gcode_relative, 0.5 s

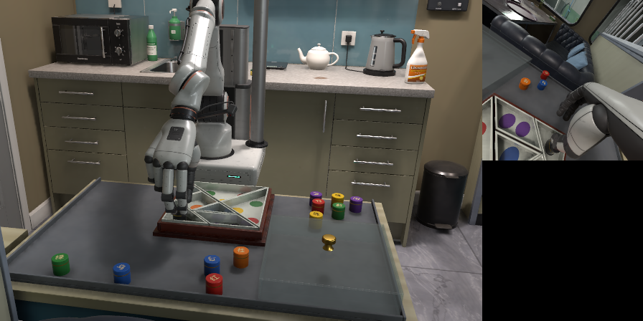R 681 62 879, 0 0 -100, 100 -6 0, 42, tips 22 35 176, 34 98 178, 9 98 178, -14 57 89, -31 56 79. Base. Camera 1637 336 1363, -93 -13 -36, -15 99 2

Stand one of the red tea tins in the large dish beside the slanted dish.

G91 G1 X121.0 Y68.9 Z-2.0 A-0.3 B0.1 C-4.9 S42.5
M100 (ring) 0.1 -0.6 3.3
M100 (little) 1.1 -0.2 2.4
